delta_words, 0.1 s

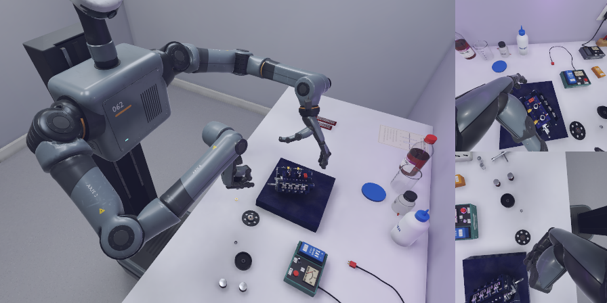R 74 691 542, 79 59 16, -54 79 -28, 0, tips 24 44 81, 23 47 124, 6 44 75, -13 40 67. L 243 635 615, -52 79 -34, -85 -44 29, 96, tips 17 37 106, 32 -130 106, 6 -131 108, -20 -131 104. Camera 832, 0 71 71, 100 0 0

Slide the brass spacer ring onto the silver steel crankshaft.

R right 8 down 42 away 27 tipaway 5 cw 5 tipleft 2t501501501i500499500m500500500r500500500 L right 1 down 20 near 8 tipaway 1 cw 3 tipleft 1t500500500i500500500m500501500r500500500
